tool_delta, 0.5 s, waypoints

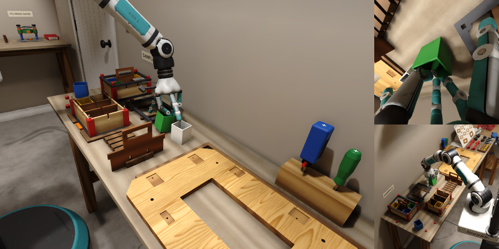R -37 417 780, 18 96 -23, 79 0 61, 0, tips 0 -5 144, 108 -36 133, 6 7 148, -5 7 148, -108 -35 133. Base. Camera 484, 3 51 86, 100 -7 0

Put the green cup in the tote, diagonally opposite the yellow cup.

R493500476500500500524t500523481i491503507m483476477r518475476l512504508
